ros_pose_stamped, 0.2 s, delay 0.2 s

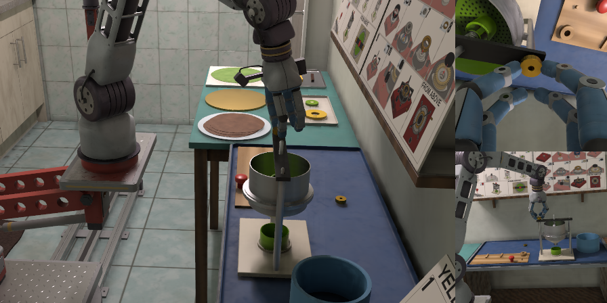R 783 -340 250, 20 5 -98, -24 97 0, 20, tips 19 -17 146, 18 18 147, -18 11 145, -18 -12 145. Camera 694 -1388 675, -3 91 -42, 100 4 2
pose: {position: {x: 0.7826, y: -0.3404, z: 0.2502}, orientation: {x: -0.119, y: 0.987, z: 0.014, w: 0.103}}
gripper: {position: 0.0198}
thumb: {thumb_x: 0.0186, thumb_y: -0.0175, thumb_z: 0.1464}
index: {index_x: 0.0184, index_y: 0.0184, index_z: 0.1467}
middle: {middle_x: -0.0184, middle_y: 0.0108, middle_z: 0.1446}
ring: {ring_x: -0.0184, ring_y: -0.0125, ring_z: 0.1446}

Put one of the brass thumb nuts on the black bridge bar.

pose: {position: {x: 0.7826, y: -0.3404, z: 0.2491}, orientation: {x: -0.127, y: 0.986, z: 0.015, w: 0.103}}
gripper: {position: 0.0219}
thumb: {thumb_x: 0.0186, thumb_y: -0.0184, thumb_z: 0.1463}
index: {index_x: 0.0184, index_y: 0.0193, index_z: 0.1467}
middle: {middle_x: -0.0184, middle_y: 0.0139, middle_z: 0.1453}
ring: {ring_x: -0.0184, ring_y: -0.0155, ring_z: 0.1453}
